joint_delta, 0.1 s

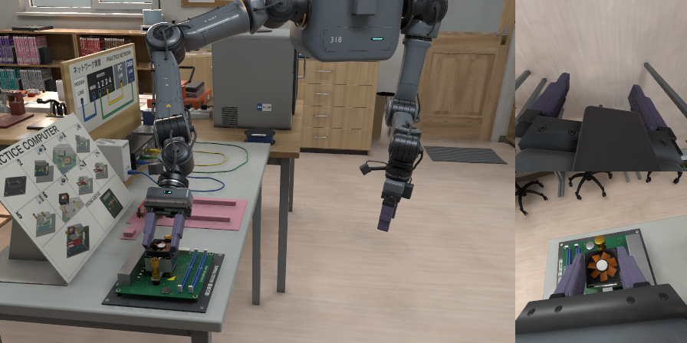R joints 17 76 -55 83 2 -20 -85, 524 -631 868, 74 -27 -62, -35 -94 0, 49. L joints 1 -7 -28 90 -6 -91 84, 390 -17 779, 1 -12 -99, 77 -63 9, 94. Torso joints 478. Base. Camera 1375 -647 1360, -90 24 -37, 25 97 1

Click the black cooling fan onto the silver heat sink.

R499497499497502501499490 L500500500501500500500500 B500500500
